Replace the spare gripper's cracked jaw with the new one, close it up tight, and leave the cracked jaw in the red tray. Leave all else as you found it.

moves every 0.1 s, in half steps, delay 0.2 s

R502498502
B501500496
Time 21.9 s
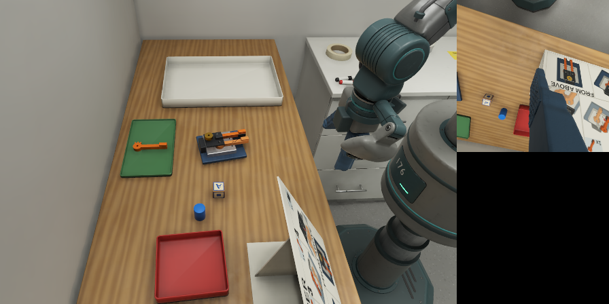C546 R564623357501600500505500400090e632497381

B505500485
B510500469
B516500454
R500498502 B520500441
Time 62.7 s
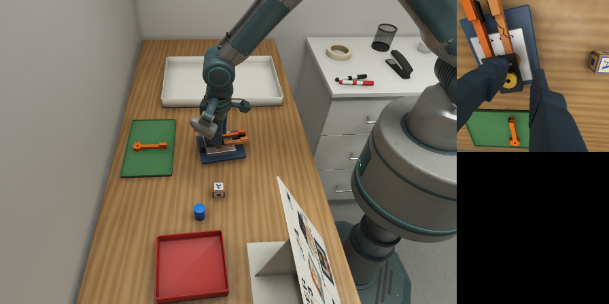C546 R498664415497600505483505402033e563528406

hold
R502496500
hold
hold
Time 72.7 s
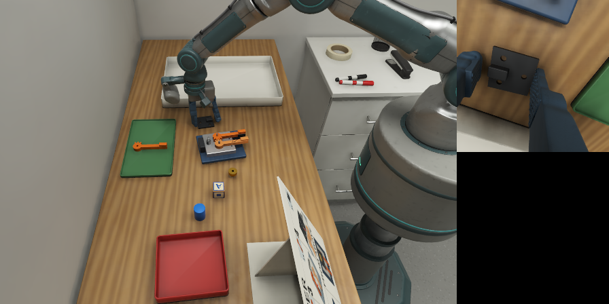C546 R481683457500600501402500479063e551558432

R500484498
R498464498
R498432498500498500500
R510412492500490500460
R539416470502456500460
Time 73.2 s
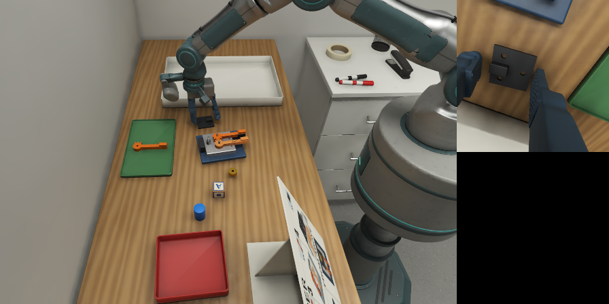C546 R480679456500600501402500479063e552556431

R573438444504420501460
R597468425504396501461
R603486419504386502500
R606498418503382503500
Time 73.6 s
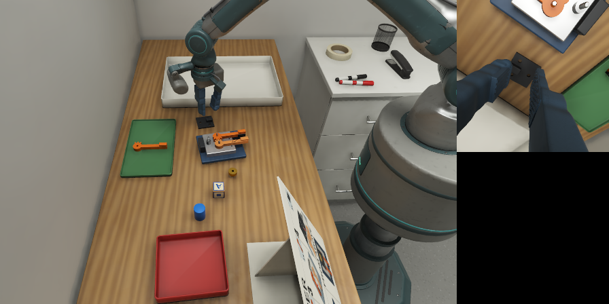C546 R490665449498600502417500444023e559540427

R602500420503384503500
R595500427501398502500
R580500437501414502500
R552510459498440500500
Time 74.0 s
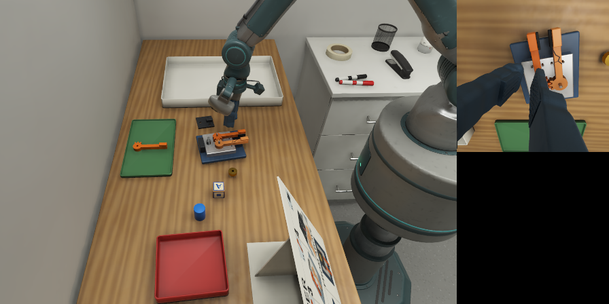C546 R510665433493600502483500402014e569525419

R529518477498466500500
R513516492
R507504497500496500500
hold
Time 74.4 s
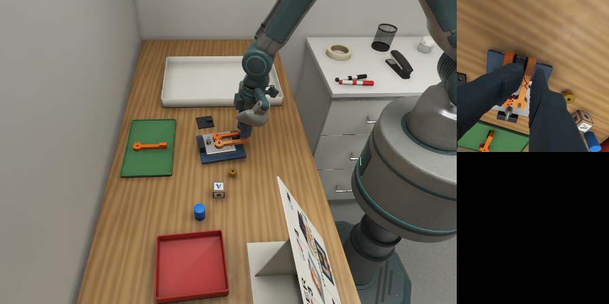C546 R520667425492600499520500402014e572520416

hold
hold
R500510502
R500522502
R502530500498500500500
